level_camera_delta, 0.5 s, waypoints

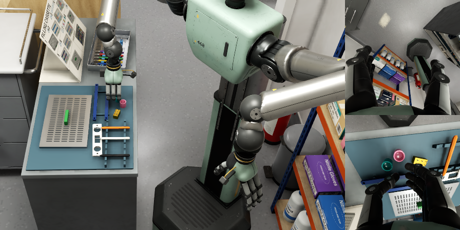R -165 1410 1424, 0 99 -12, 4 -12 -99, 12, tips 0 -16 145, 23 14 147, 0 14 146, -23 14 147. L 264 1136 780, 0 100 0, -68 0 74, 126, tips 0 76 145, 23 -74 147, 0 -74 147, -23 -74 147. Base. Camera 1487, 5 73 68, 100 -6 0

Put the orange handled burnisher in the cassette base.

R518505358500497499501t500500500i500500500m500500500r500500500 L500500499500500500500 B500500500
